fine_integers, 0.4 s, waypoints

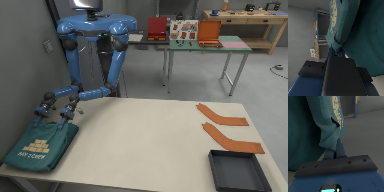R 672 -266 103, 91 -2 -41, 41 -1 91, 10. L 670 -86 104, 91 -10 -40, -40 4 -92, 11. Base. Camera 1289 573 907, -78 -12 -62, -13 99 -3
67242,-26632,10313,15211,14944,9715,1043,67037,-8566,10381,-14389,15988,-10467,1073,0,0,0

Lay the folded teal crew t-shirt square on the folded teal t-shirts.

66820,-26486,9913,15212,14947,9712,568,66640,-8618,9981,-14321,16120,-10519,597,30,3,-2
